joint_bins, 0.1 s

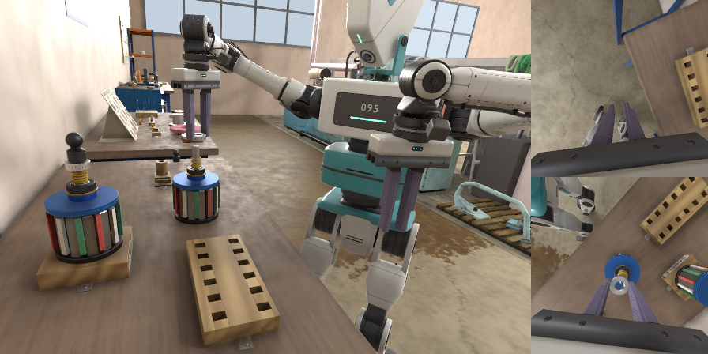R joints -39 122 55 92 -65 99 121, 439 -375 240, 0 0 -100, 100 -5 0, 41. L joints 108 34 -96 94 -75 93 -85, 476 154 157, 0 0 -100, 59 -80 0, 22. Torso joints 341. Base. Camera 1049 208 419, -81 -48 -33, -53 85 6

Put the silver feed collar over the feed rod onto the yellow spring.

127 129 128 128 128 127 128 73 128 128 128 128 128 128 128 43 128 128 128 128
